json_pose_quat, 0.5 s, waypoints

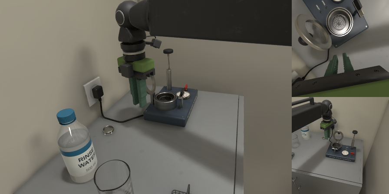R 412 -738 946, 0 0 -100, -44 90 0, 18. Camera 554 -229 1239, -27 -84 -47, -93 35 -9
{"arm": {"position": [0.412, -0.738, 0.946], "rotation": [0.000, 0.225, -0.974, -0.001], "gripper": 0.018}}

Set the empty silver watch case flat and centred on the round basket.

{"arm": {"position": [0.487, -0.755, 0.946], "rotation": [0.001, 0.544, -0.839, -0.001]}}
